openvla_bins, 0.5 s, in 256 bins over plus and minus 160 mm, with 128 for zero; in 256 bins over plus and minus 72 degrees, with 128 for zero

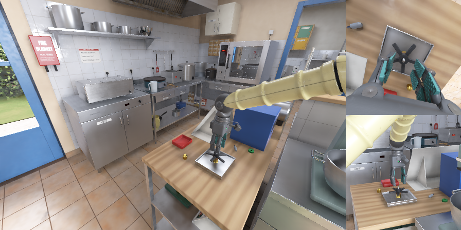R 228 158 699, 0 91 43, -63 33 -70, 50. Base. Camera 552, 0 -91 -42

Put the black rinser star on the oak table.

129 144 135 128 128 128 113 128 128 128
